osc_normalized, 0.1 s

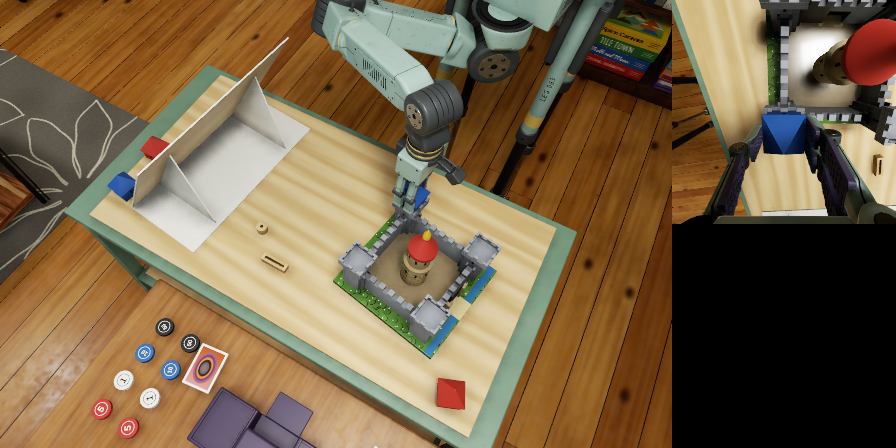R 620 60 154, -1 1 -100, 100 -5 -1, 48. Base. Camera 1125 260 985, -38 -29 -88, -61 79 0

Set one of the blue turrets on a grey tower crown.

[0.001, 0.000, -0.016, 0.000, 0.000, 0.000, 0.36, 0.000, 0.000, 0.000]
